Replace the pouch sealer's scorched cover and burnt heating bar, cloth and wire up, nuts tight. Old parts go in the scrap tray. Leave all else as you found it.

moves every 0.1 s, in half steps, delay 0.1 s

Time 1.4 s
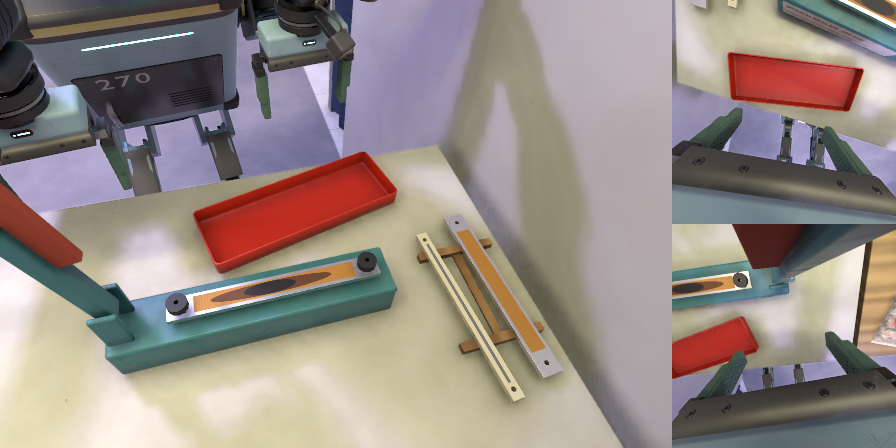C553 R423605335500600500407500463110e347560336 L491606387500600500407500463110e547565437

hold
B499500495
B496500481
B493499463
B490499448
B488499440
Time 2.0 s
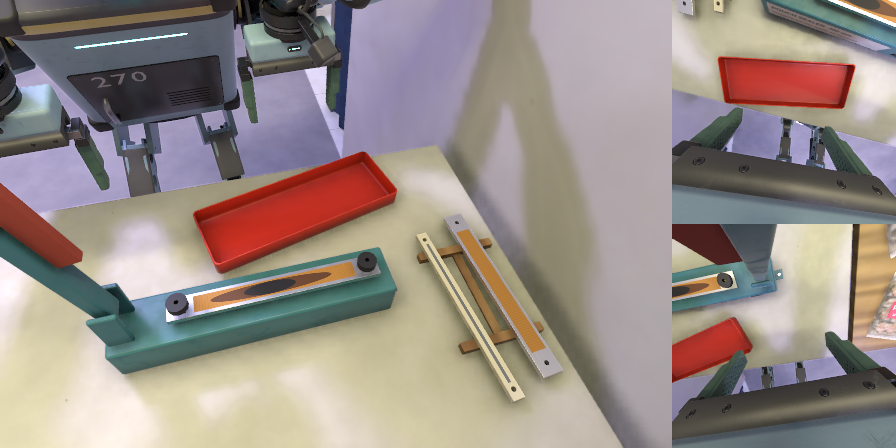C553 R413605335500600500405500470110e340560341 L484606382499600500405499470110e545565430

B488499437
B489499441
B491499451
B494499466
B497500484
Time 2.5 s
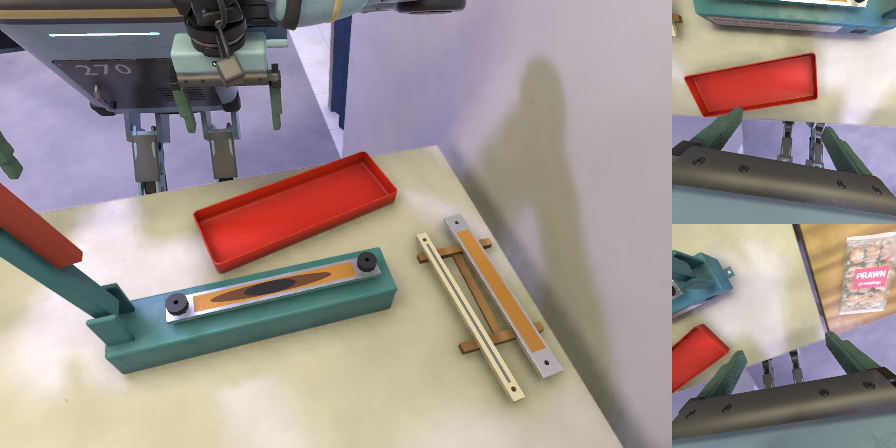C553 R385604342500600500400500491110e314560364 L465605373500600500400500491110e534565406

hold
hold
hold
hold
hold
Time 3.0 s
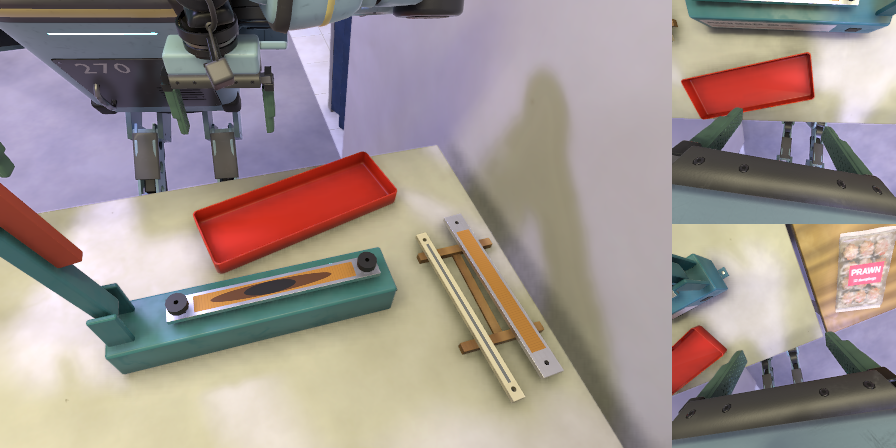C553 R384605343500600500400500492110e311560367 L464606372500600500400500492110e532565403

hold
E501499
E511486
E530459
E552431
E563416
E557424
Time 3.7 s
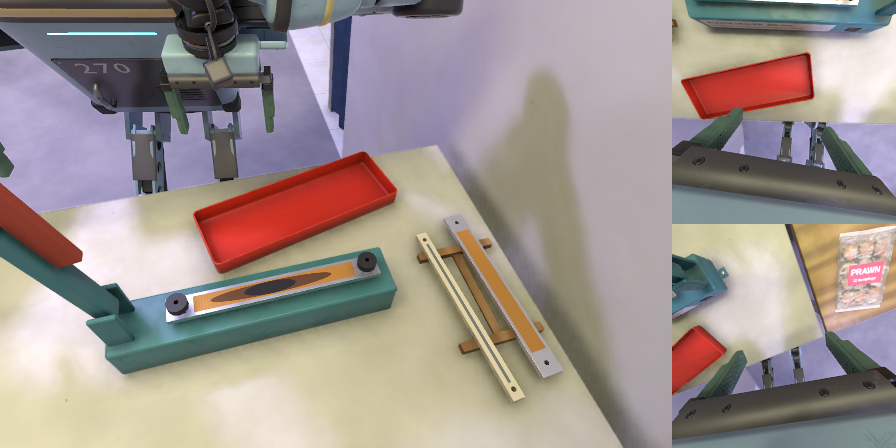C553 R384605343500600500400500492110e311560367 L464606372500600500400500492110e532565403

E537450
hold
hold
hold
hold
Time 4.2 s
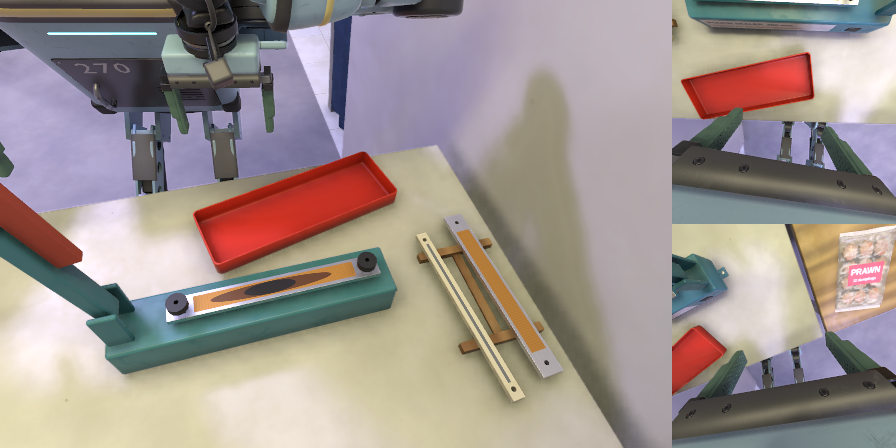C553 R384605343500600500400500492110e311560367 L464606372500600500400500492110e532565403

hold
hold
L509502495500510500500
L519506488500520500495
L533512477500528500500
L548516466501532499494
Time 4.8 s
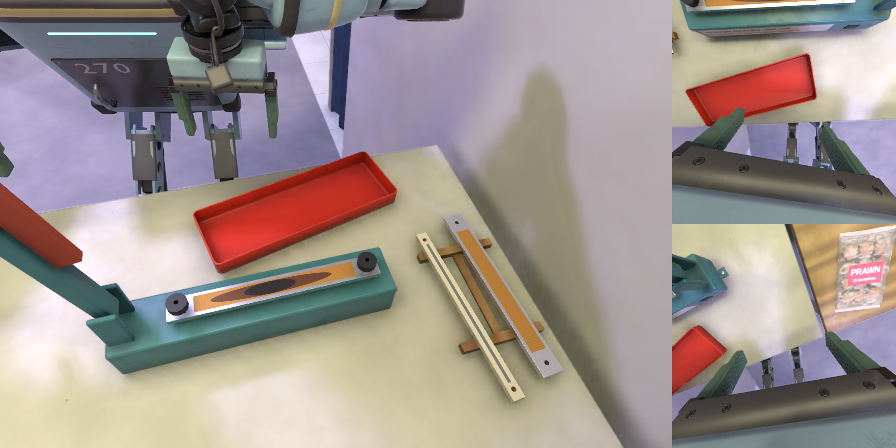C553 R384605343500600500400500492110e311560367 L466606370500600500400500503105e533567404

L562520455501534499500
L574524450500536500494
L578526446500538500500
L578526446499536499495e515522516
L578526446499536499500e511514514
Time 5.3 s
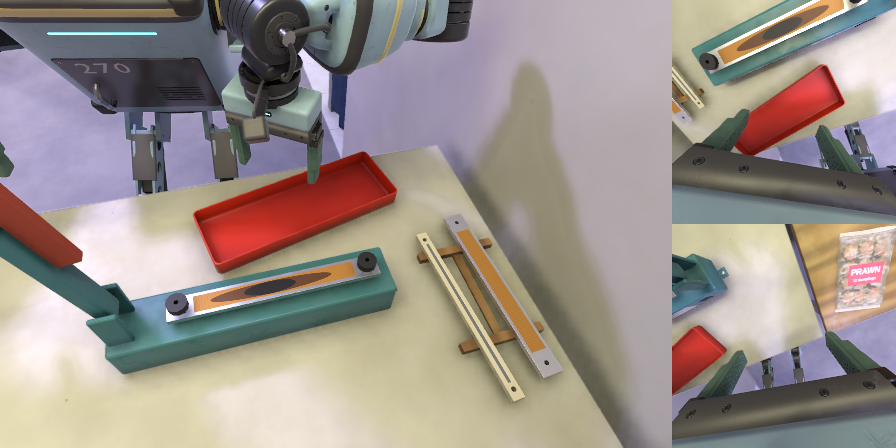C553 R384605343500600500400500492110e311560367 L485612357500600501407499536089e538576407

L578524446499536499494
L579526444499536499500
L577526444500538500495
L574524447500538500500
L566524451499536499500
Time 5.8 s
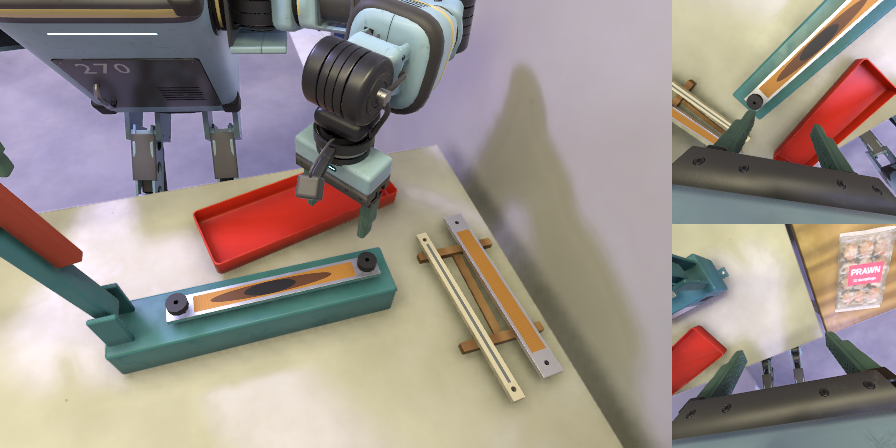C553 R384605343500600500400500492110e311560367 L506619342499600501424499565078e540580409

L551530463499536499500
L530536477499536499500
L514532489499530499500
L504524496500524500500
L499512499500514500500
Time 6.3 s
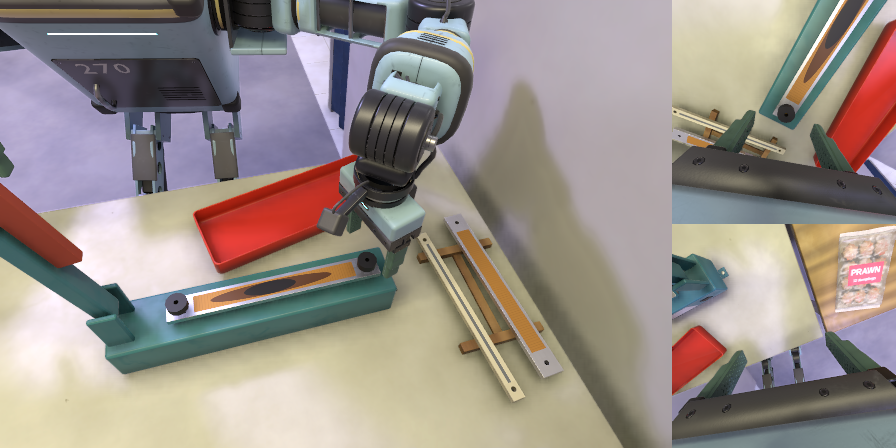C553 R384605343500600500400500492110e311560367 L516628335500600500448500585078e540584407

hold
hold
hold
hold
L500506503500500500487
L500512503500500500471
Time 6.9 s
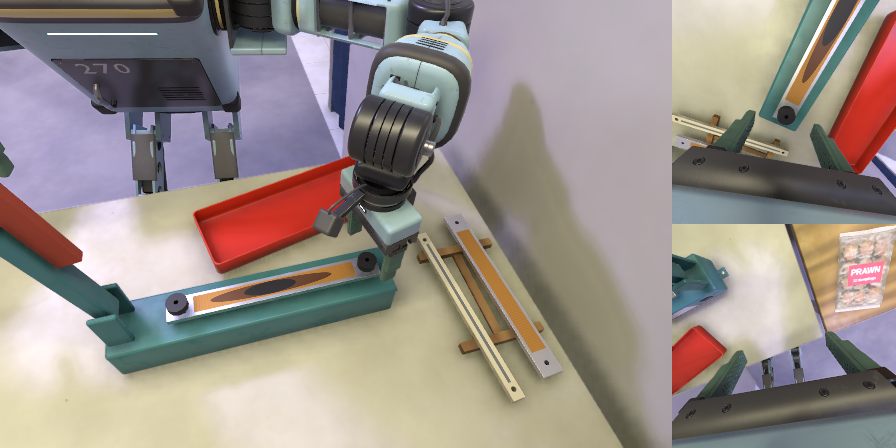C553 R384605343500600500400500492110e311560367 L516629335500600500451500587078e540585407

L498520504e503500506
L497522503500500500480
L497524503
L499528501
L500524500
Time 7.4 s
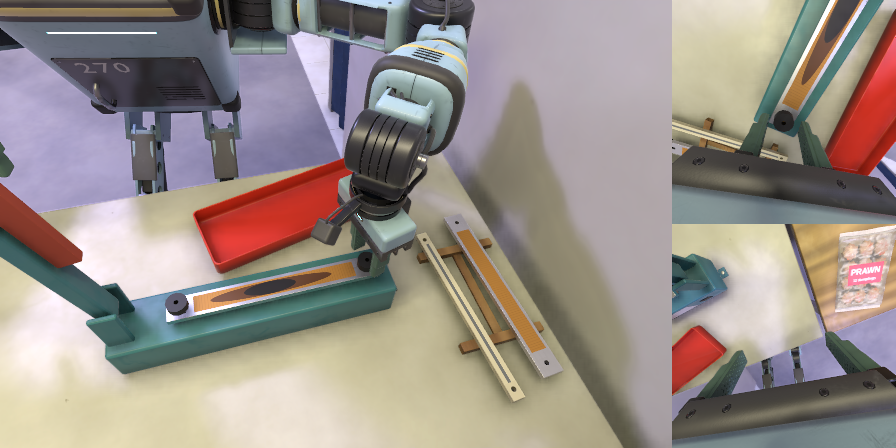C553 R384605343500600500400500492110e311560367 L515635336500600500451500587042e540586408

L500518500
hold
hold
L500500500500500500460
L500500500500500500460
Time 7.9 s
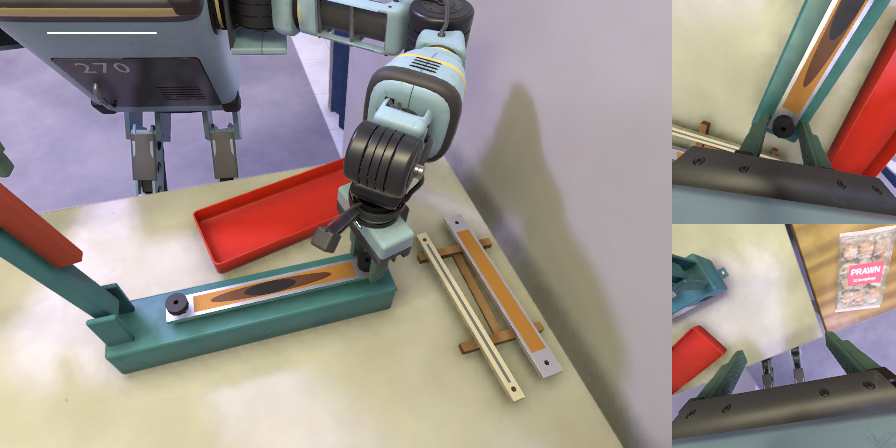C553 R384605343500600500400500492110e311560367 L515638336500600500451500587039e541587408

L500500500500500500468
hold
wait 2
L500500503500482500500
L500500503500460500500
L499500501500430500500
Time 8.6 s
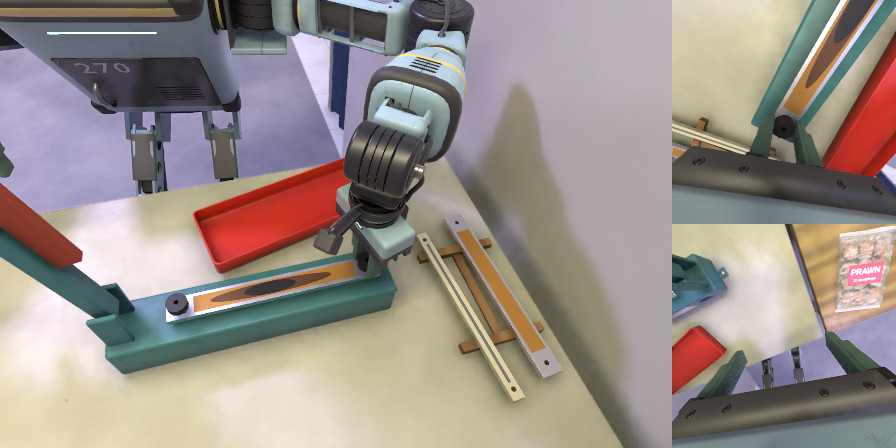C553 R384605343500600500400500492110e311560367 L516638336500600500443500582027e541588408

L499500501497406500500e501496501
L499500501497394500500
L500500503499392499500
L500500503499394499500e501496501
L500500503499394499500
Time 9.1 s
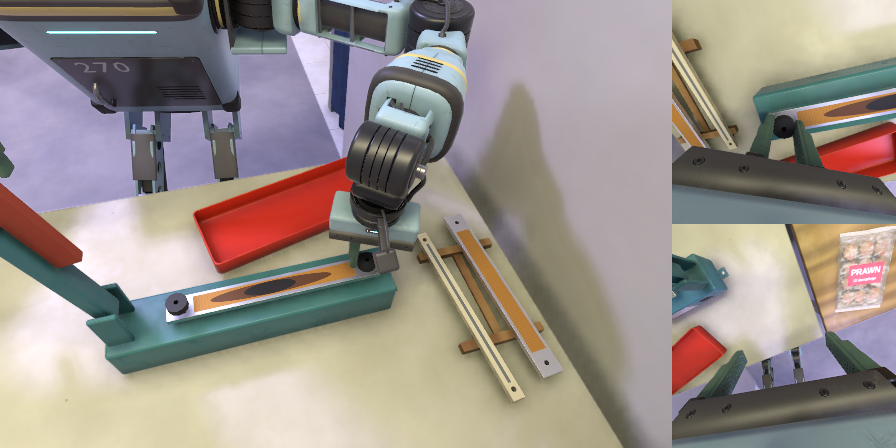C553 R384605343500600500400500492110e311560367 L516638336499600500400499507027e541588408

L500500503499392499500
Re501500501 L499500501500392497500e500496500
L499500501500394497500
L499500501500394497500
Re500500500 L499500501500392497500e500494500
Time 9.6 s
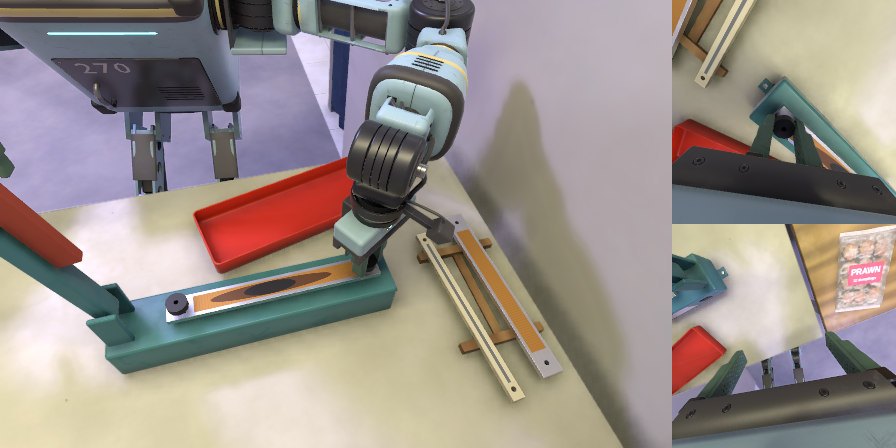C553 R384605343500600500400500492110e311560367 L516638336499600500440499420027e541587408

L499500501500392497500
L499500501500392500500
L499500501500392500500
L499500501500394500500e497494500
L499500501499398499500
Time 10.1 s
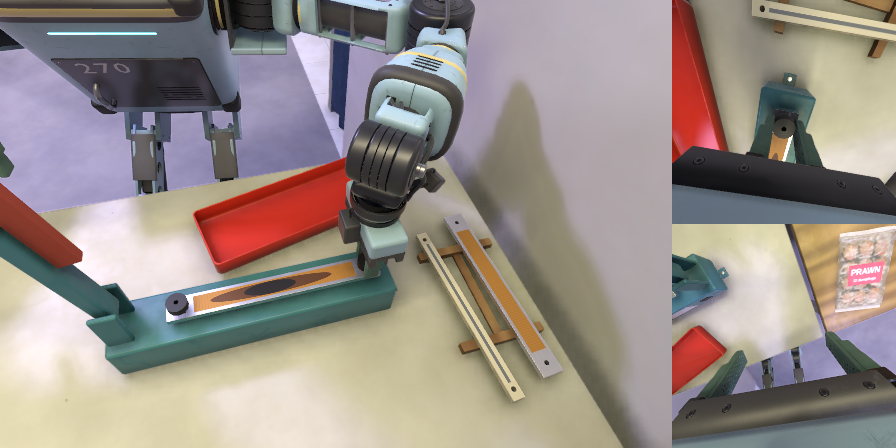C553 R384605343500600500400500492110e311560367 L516637336500600500536500407027e541587408

L499500501499420499500
L499500501499446499511
hold
L499500501500500500500
L500500500500524500500
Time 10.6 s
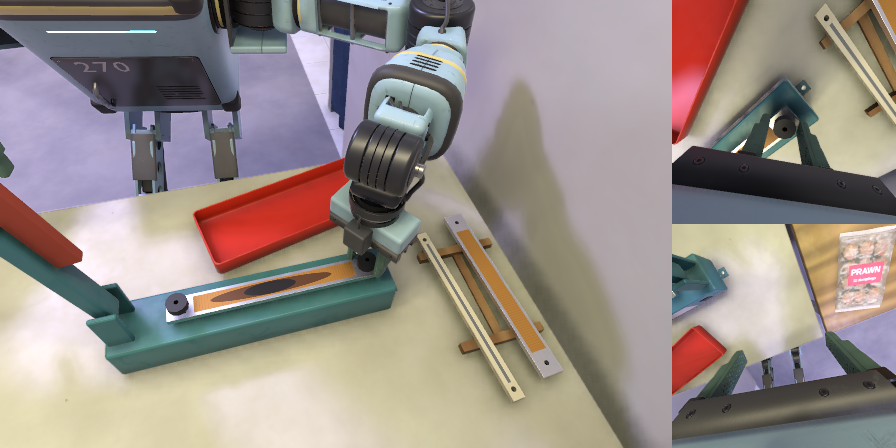C553 R384605343500600500400500492110e311560367 L515637336500600500577500437038e541586408

L501500499500546500500
Re501500501 L501500499500574500500e500496500
L500500500500596500500
L499498499500608500500
L500500500501610501500e499498501
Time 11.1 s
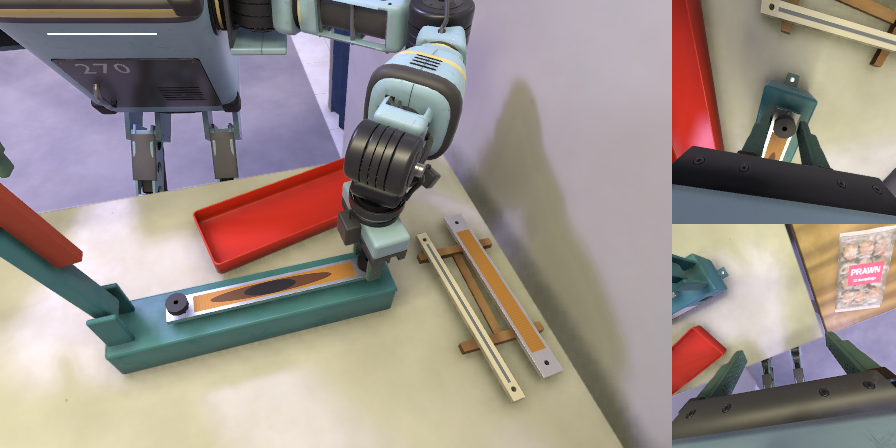C553 R384605343500600500400500492110e311560368 L515637336500600500524500403038e541586408

L500502500501610501500
L500500500500610500500
L500500500501610499500
L500498500503612500500e500500497
Re500506497 L500500500501610501500
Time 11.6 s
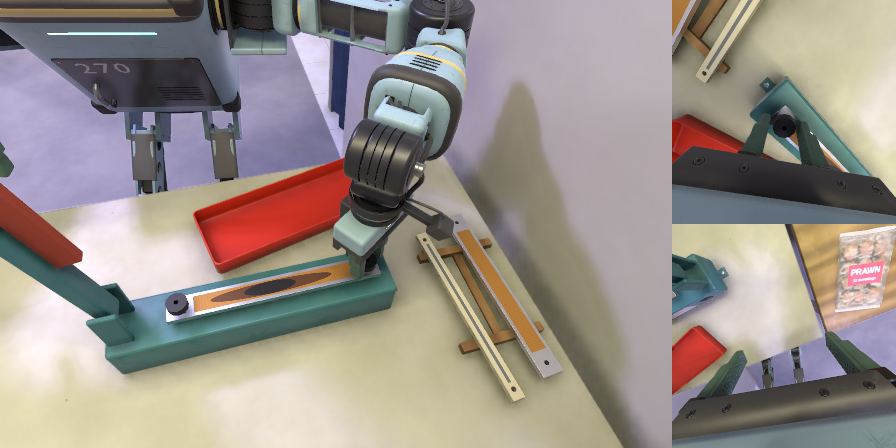C553 R384605343500600500400500492110e311560368 L515637336500600500428500430038e541587408

L500500500501610501500
L500502500500610500500e501500499
L500500500500610500500
L500500500503610500500
L500500500503610500500e500500497
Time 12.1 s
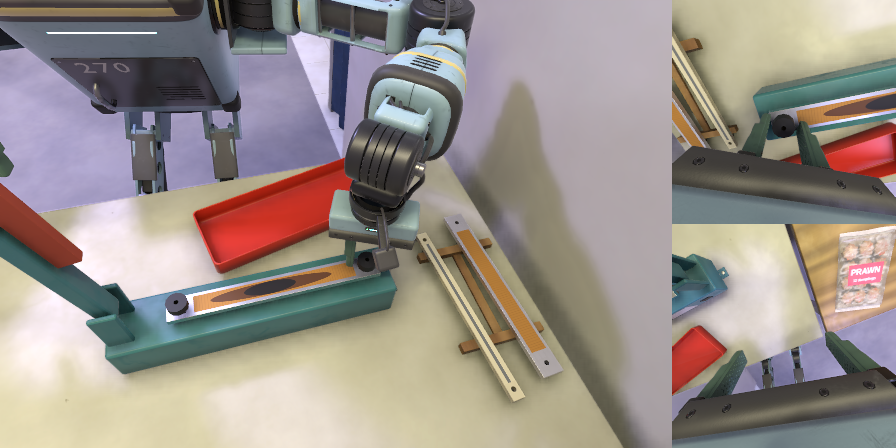C553 R384604343500600500400500492110e311560367 L516637336500600500404500527038e541587408

L500500500500610500500
L500500500500610500500
L500500500501610501500e501498499
L500500500501610501500
L500500500500610500500
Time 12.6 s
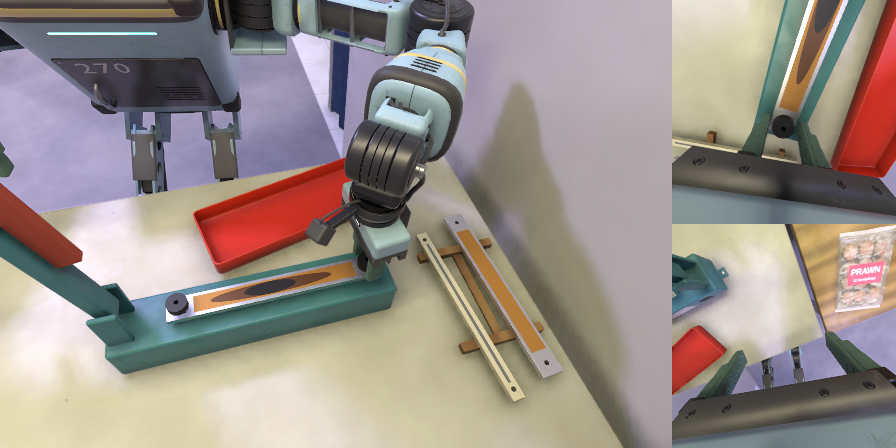C553 R384605343500600500400500492110e311560367 L515638336500600500474500597038e541588408

L500500500500610500500
L500500500500610500500e501498501
L500500500501610499500
L500500500501610499500
L500500500501610501500e501500501
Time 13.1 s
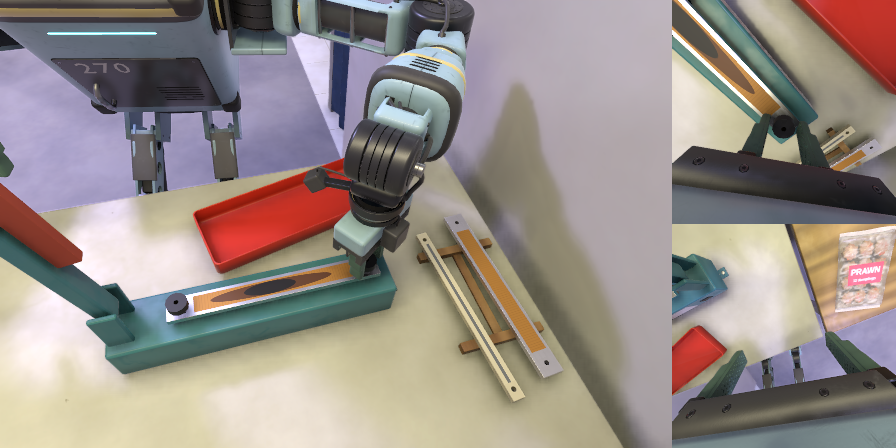C553 R384604343500600500400500492110e311560367 L515637336500600500571500571038e541588408

L500500500501610501500
L500500500500608500500
L500500500500586500500
L500500500500560500500
L500500500500530500500
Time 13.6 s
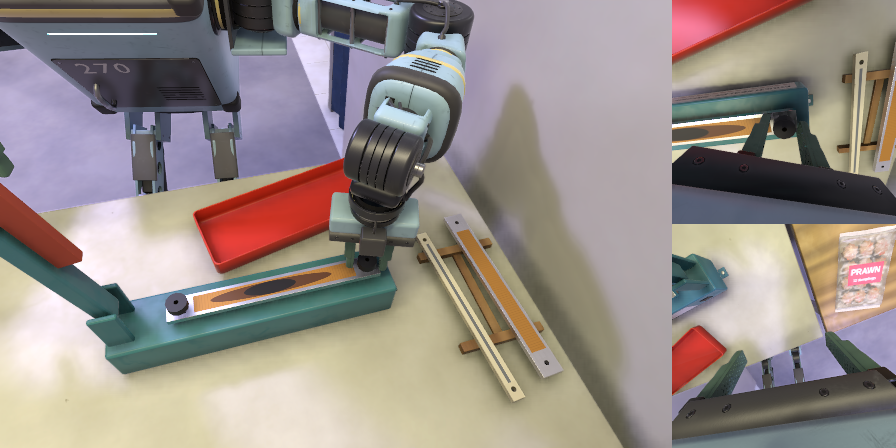C553 R384605343500600500400500492110e311560367 L515637336500600500599500487038e541589408

hold
hold
L500500500500500500462
hold
hold
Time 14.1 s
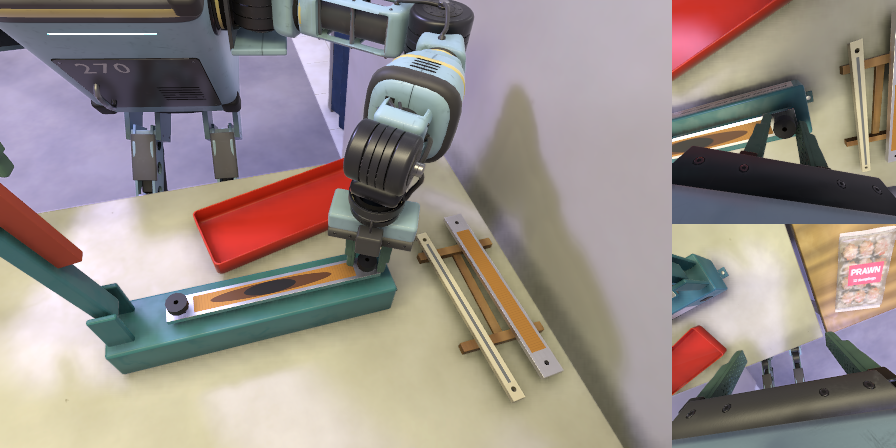C553 R384605343500600500400500492110e311560367 L516637336500600500598500479029e541589408

hold
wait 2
L499500501501478501500e500492500
L499500501500452500500
L500500500500424500500
L500500500500400500500
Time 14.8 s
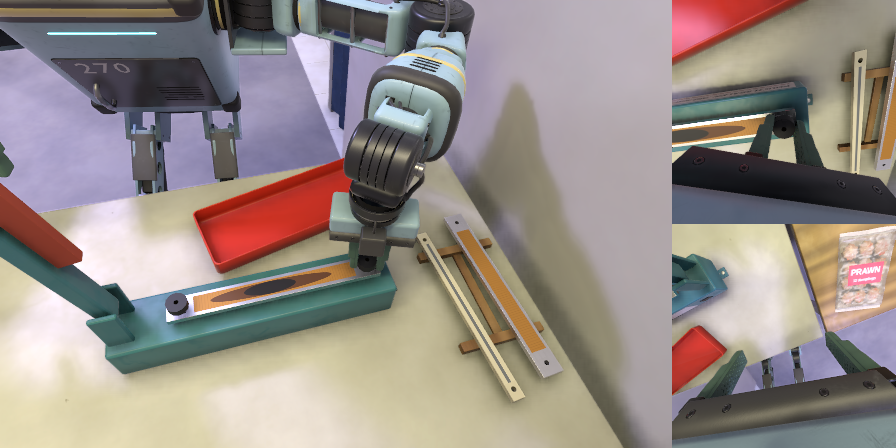C553 R384605343500600500400500492110e311560367 L516637336500600500600500496028e541588408

L500500500500390500500e500496500
L500500500499390499500
L500500500499390499500
L500500500499390499500e501496501
L500500500499390499500
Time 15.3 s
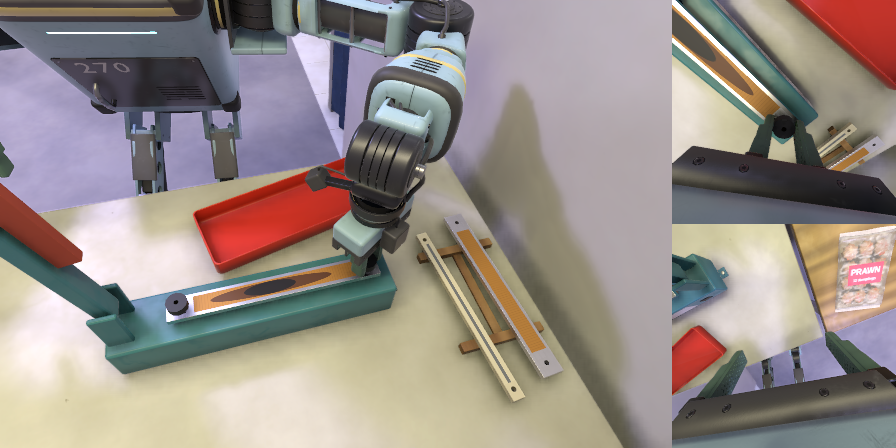C553 R384605343500600500400500492110e311560367 L515637336500600501558500582028e541588408

L500500500499388499500
L500500500497390497500e503498503
L500500500497390497500
L501500501499390499500
L501500501499390499500e503494503
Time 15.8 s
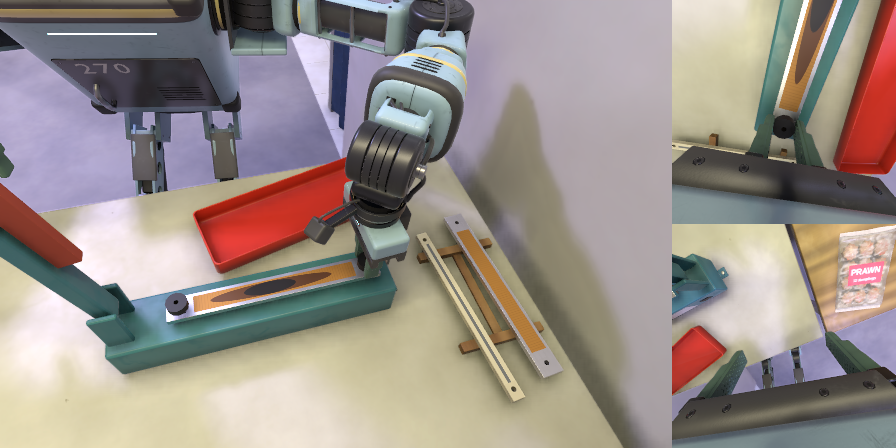C553 R384605343500600500400500492110e311560367 L515637336499600501458499591028e541588408

L500500503497390497500
L500500503499390496500
L500500503500390497500
L500500503500388497500e501496501
L500500503500388497500
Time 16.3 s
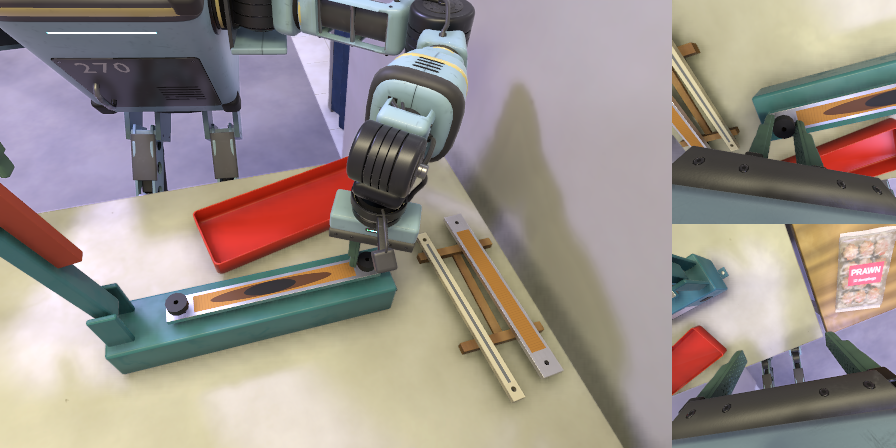C553 R384605343500600500400500492110e311560367 L516637336499600500401499510028e541588408

L500500503500390497500
Re501500501 L500500503500392497500e500494500
L499500501500390497500
L499500501500390497500
L499500501500390497500e497492500
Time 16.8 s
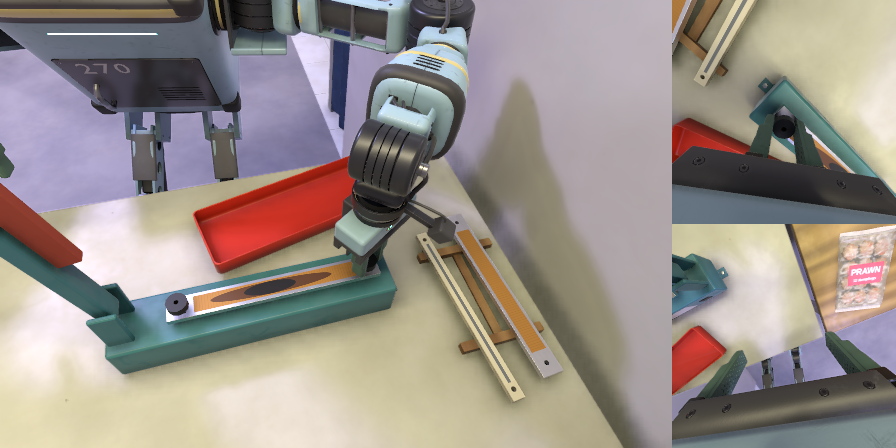C553 R384605343500600500400500492110e311560367 L516637336499600499441499419028e541587408

L499500501500390497500
L499500501501390499500
L499500501501390499500
L499500501501394499500e497496497
L499500501501414499500
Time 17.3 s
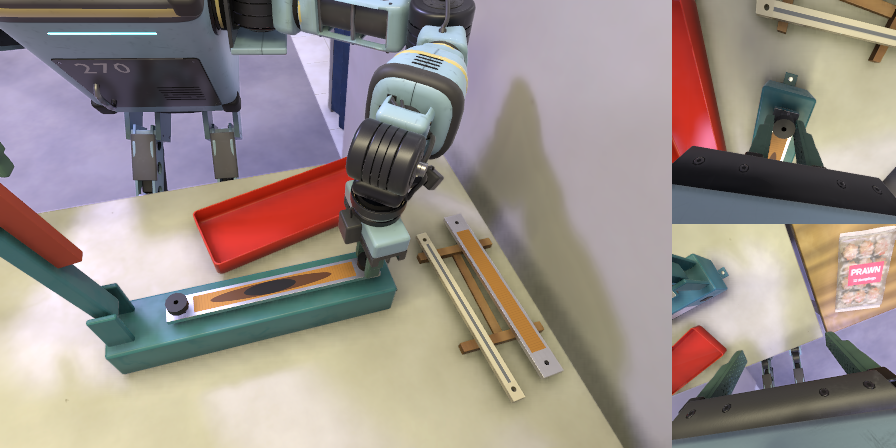C553 R384605343500600500400500492110e311560368 L516637336499600499540500408028e541586408

L499500501501438499510
L499500501501470499500
L500500500501498499500
L500500500500524500500
L500500500500546500500
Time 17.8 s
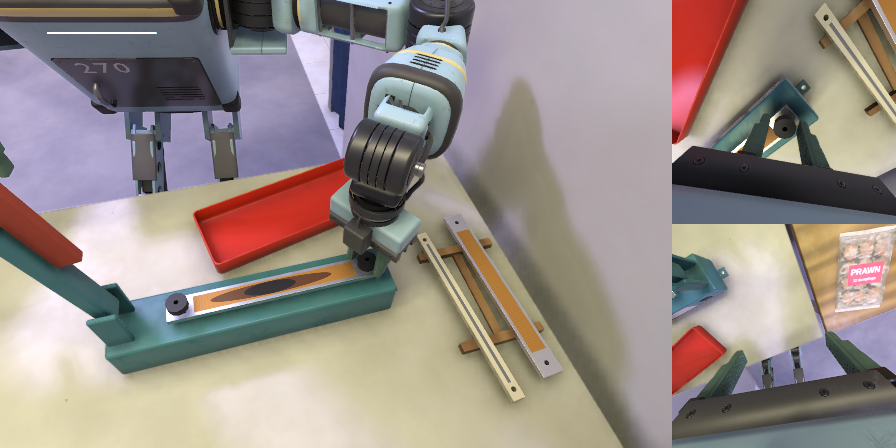C553 R383605343500600500400500492110e311560368 L515637336500600500577500436038e541586408

L500500500500574500500
L500500500501598501500e497498500
L500500500503608500500
L501498499500610500500
Re500502500 L500500500500610500500e500500500
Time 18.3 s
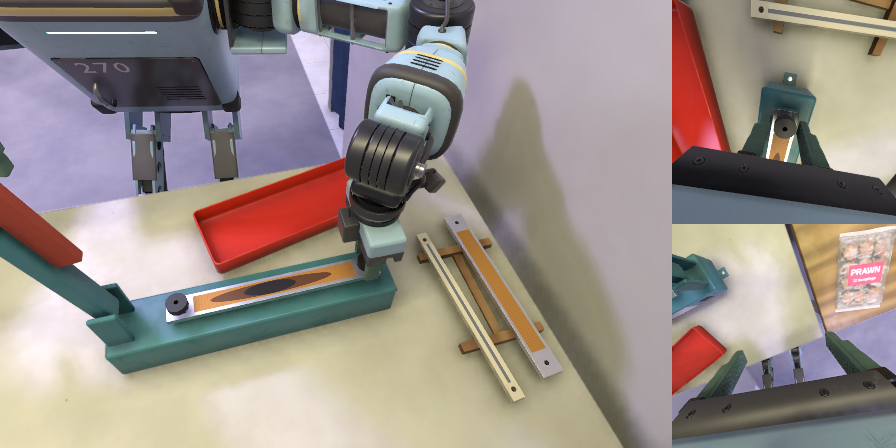C553 R384604343500600500400500492110e311560368 L515637336500600500514500401038e541586408

L500500500501610501500
L500500500501610501500
L500500500500610500500e499502501
L500500500501610499500
L500500500501610499500
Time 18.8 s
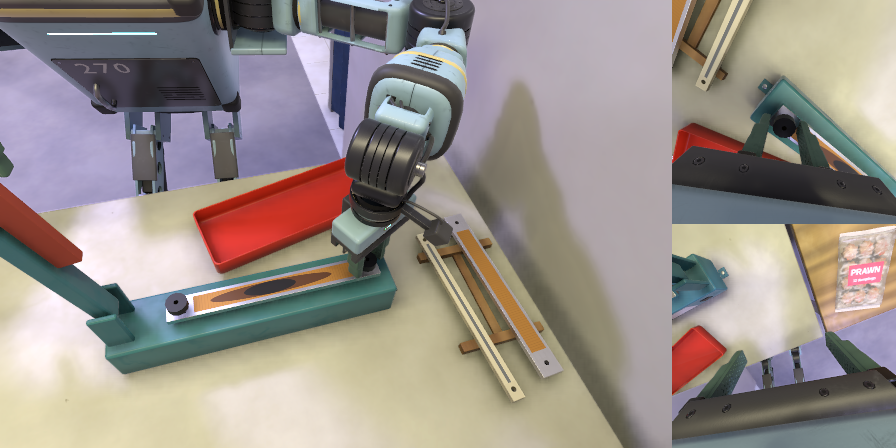C553 R384604343500600500400500492110e311560368 L515637336500600500421500438038e541587408

L500502500501610501500e501500499
L500500500501610501500
L500498500500610500500
L500500500501610499500e501500499
L500500500503610500500
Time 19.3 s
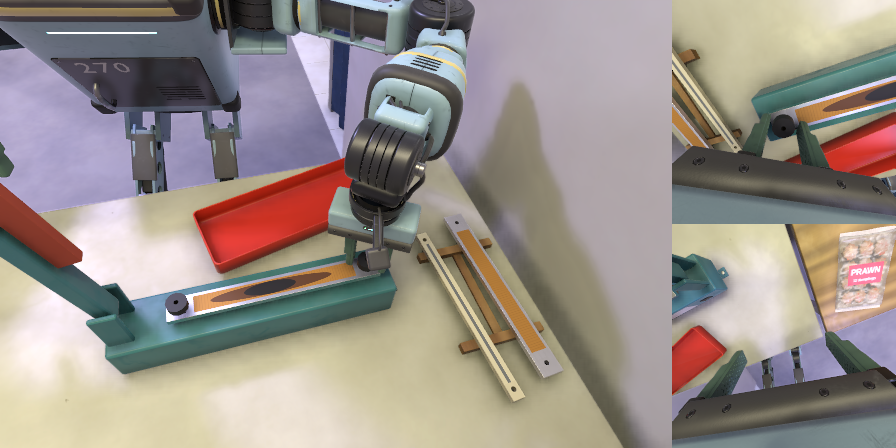C553 R384605343500600500400500492110e311560368 L515637336500600500407500536038e541587408

L500500500501610501500
L500500500501610501500e503498503
L500500500500610500500
L500500500500610500500
L500502500501610499500
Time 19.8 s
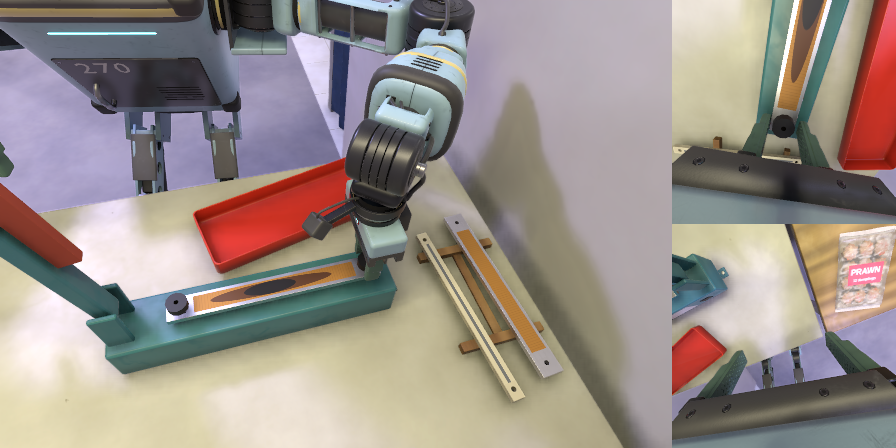C553 R384604343500600500400500492110e311560368 L515637336500600500484500599038e541587408

L500500500500610500500e501500501
L500500500501612501500
L500500500501612501500
L500500500500610500500e501498501
L500500500500610500500
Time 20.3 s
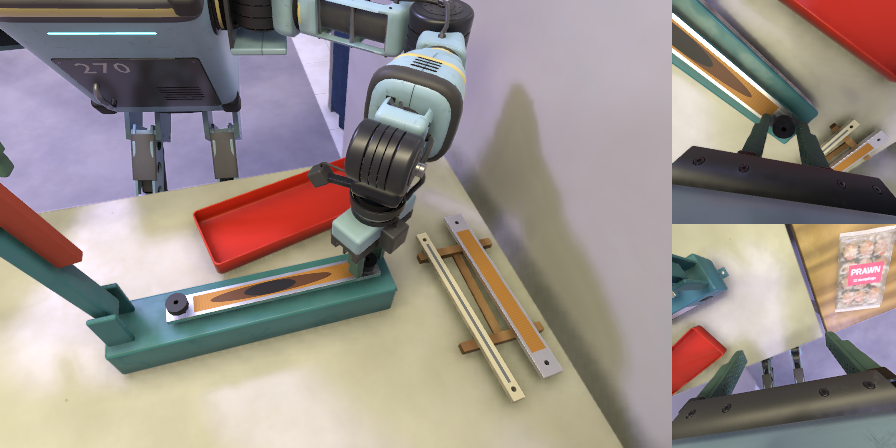C553 R384605343500600500400500492110e311560368 L515637336500600500578500563038e541589408

L500498500500606500500
L500500500501584499500
L500500500500558500500
L500500500501532501500e500496500
hold
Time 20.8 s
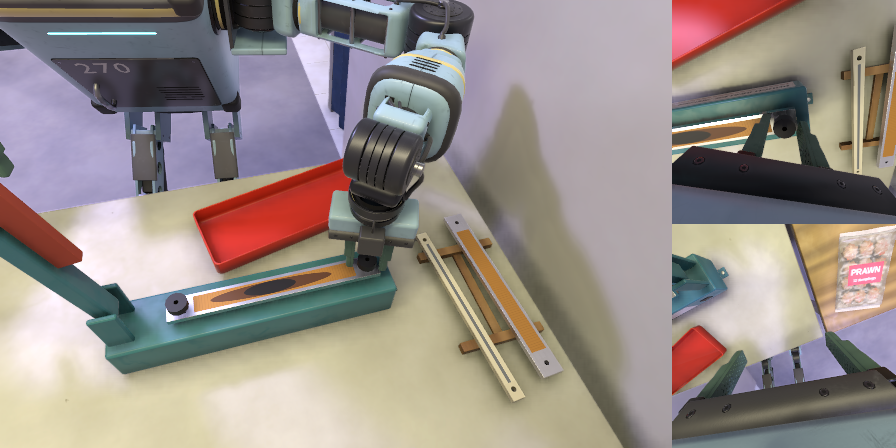C553 R384605343500600500400500492110e311560368 L515637336500600500599500483038e541589408

hold
L499500499500498500462
hold
L500500500
hold
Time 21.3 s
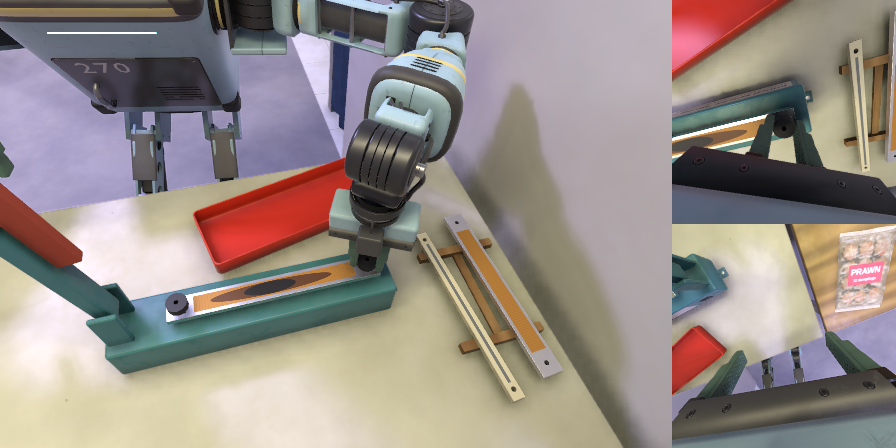C553 R384605343500600500400500492110e311560368 L516637336500600500598500479026e541588408

hold
hold
L499500501500478500500
L499500501499452499500
L499500501499424499500
L499500501499400499500e501496501
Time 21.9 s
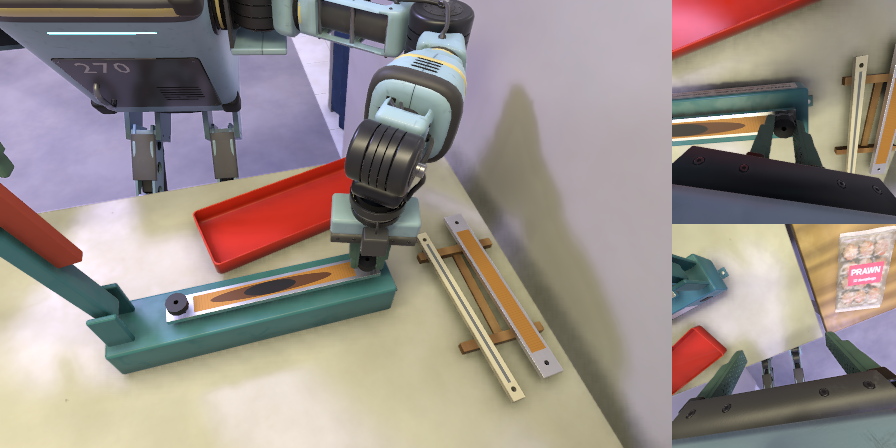C553 R384605343500600500400500492110e311560368 L516637336500600500600500504026e541588408

L500500500499390499500
L500500500499390499500
L500500500497390497500e501496501
L500500500497390497500
L500500500499390499500
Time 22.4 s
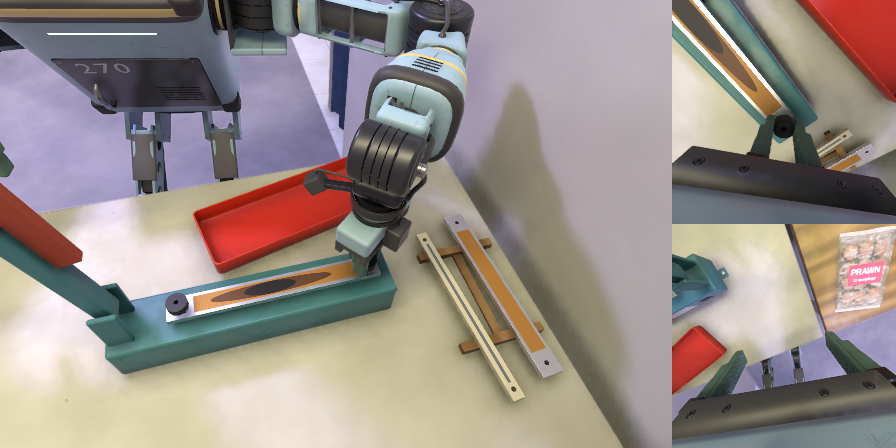C553 R384604343500600500400500492110e311560368 L516637336499600500549500587026e541588408

L500500500499388499500e501496501
L500500500500390497500
L500500500500390497500
L499500501500390497500e501496501
L500500503500390497500
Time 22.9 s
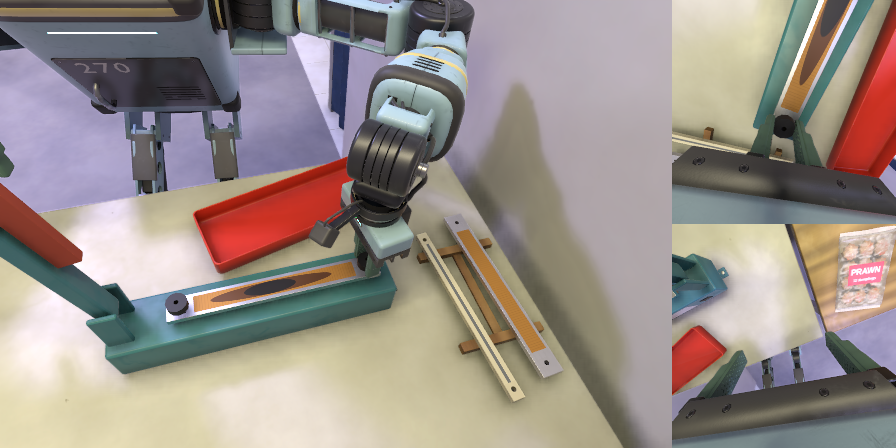C553 R384605343500600500400500492110e311560368 L516637336499600500449499586026e541588408

L500500503500390497500
L500500503500390497500e500496500
Re499506499 L499500501500388497500
L499500501500390497500e500496497
L499500501500390497500
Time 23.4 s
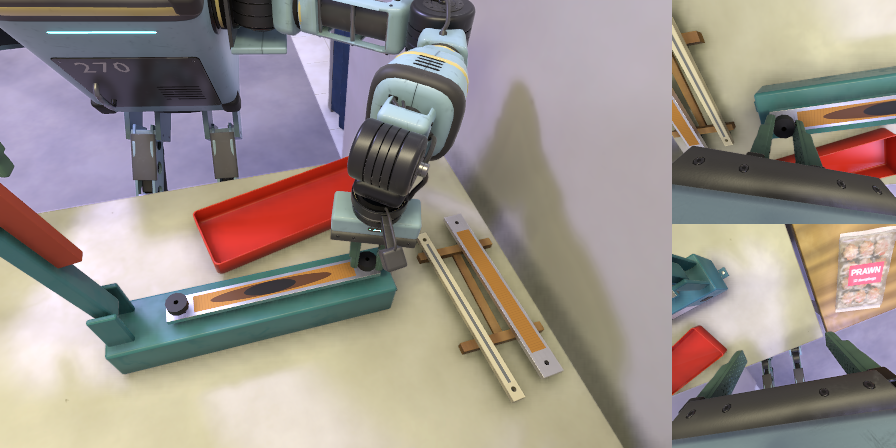C553 R384605343500600500400500492110e311560367 L516637336499600500400499499026e541587408

L500500503500390497500
Re500502500 L500500503500390497500e499494499
L499500501500390497500
L499498501500390497500
L499498501501390499500e496496496
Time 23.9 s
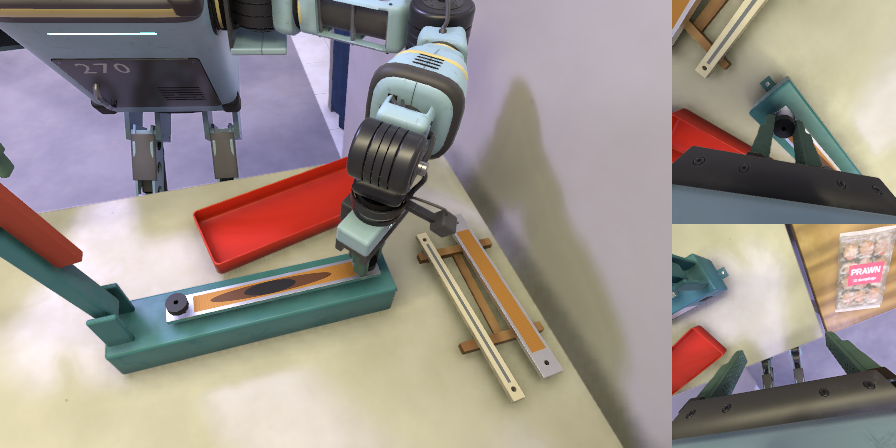C553 R384605343500600500400500492110e311560367 L516637336499600499450499413026e541586408

L499498501501390499500
L499498501501390499500
L499496501501390499500e497494497
L499496501501394499500
L499496501501412499500
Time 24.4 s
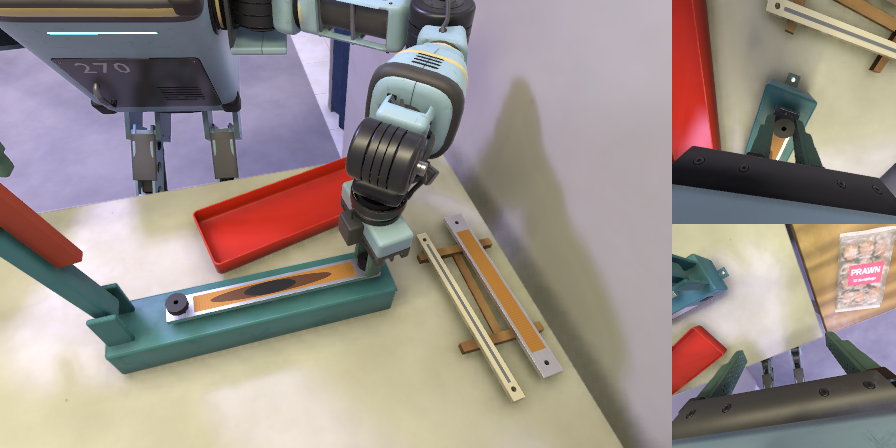C553 R384604343500600500400500492110e311560367 L516637336499600499549500413026e541586408

L499496501501438499500
L499496501501468499500
hold
hold
L499496501501502499512
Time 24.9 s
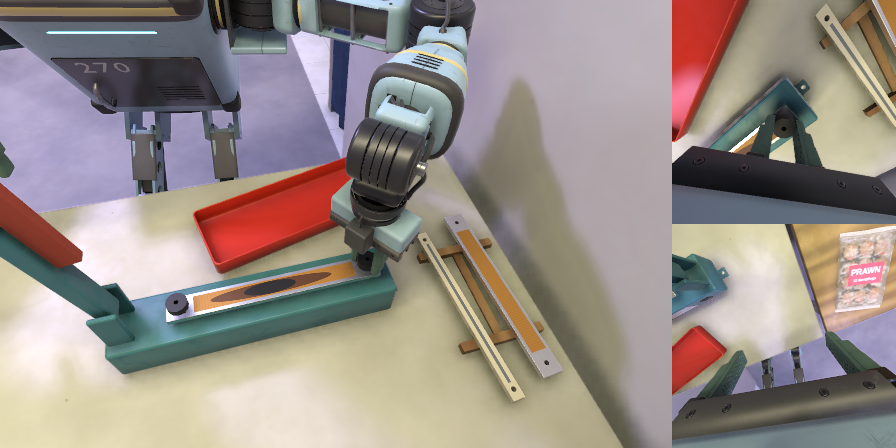C553 R384605343500600500400500492110e311560367 L516637336500600500579500438026e541586408

L499496501501508499500
L500496500501526499500e497492500
L501500499500548500500
L500500500500574500500
L500500500501598501500
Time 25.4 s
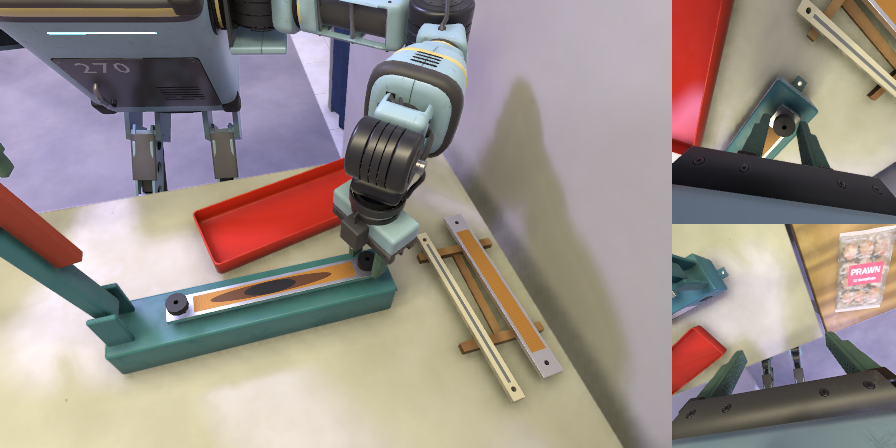C553 R383605343500600500400500492110e311560367 L515636336500600500559500420038e541585408

L500500500503608500500e497500497
L500502500501610499500
L500500500500610500500
L501500501501610501500e500500503
L500500500501610501500
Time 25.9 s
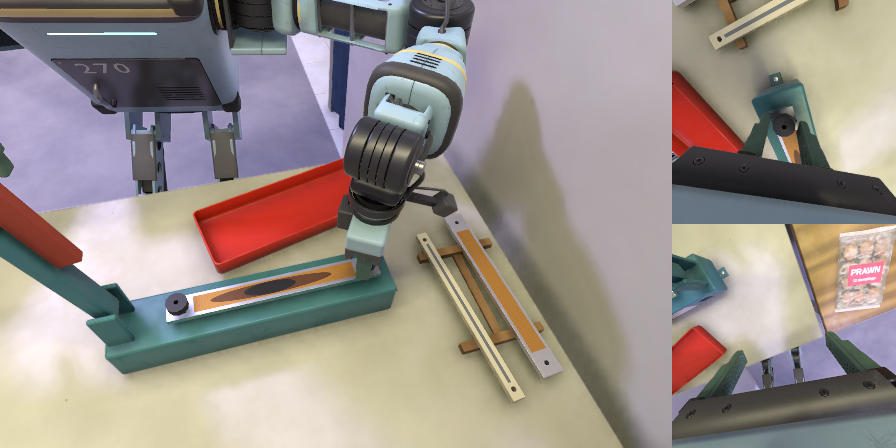C553 R384605343500600500400500492110e311560367 L515636336500600500463500407038e541586408

L500500500501610501500
L500502500501610499500e500502500
L500502500500610500500
L500500500501612501500
L500500500503610500500e501500499
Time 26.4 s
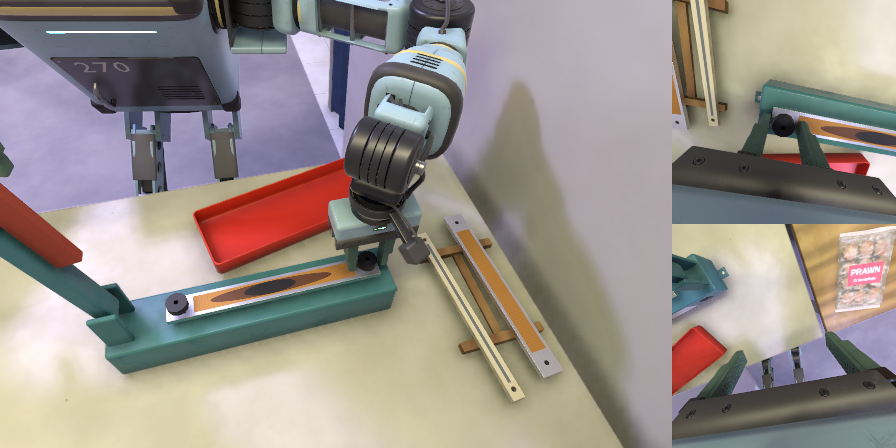C553 R384605343500600500400500492110e311560367 L515637336500600500401500485038e541587408

L500500500500610500500
L500500500500610500500
L500500500501610499500e501498499
L500500500501610501500
L500500500501610501500
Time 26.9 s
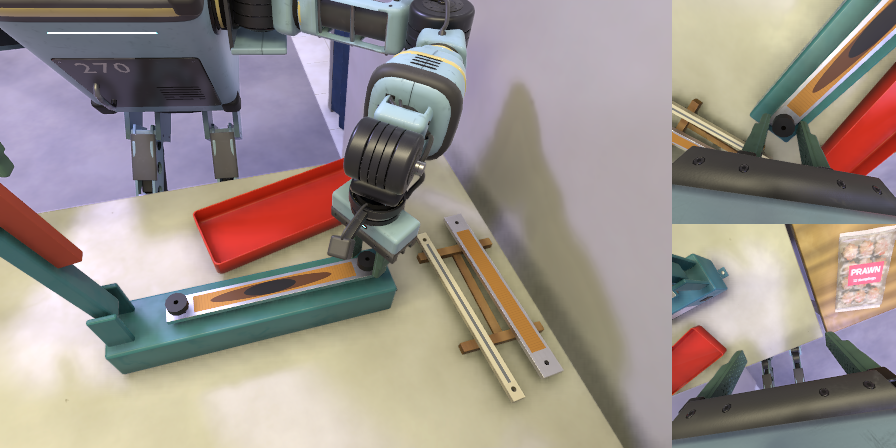C553 R384605343500600500400500492110e311560367 L515637336500600500437500578038e541587408

L500502500500610500500e501500499
L500502500500612500500
L500500500501610499500
L500500500501610499500e500496497
L499500499501610501500
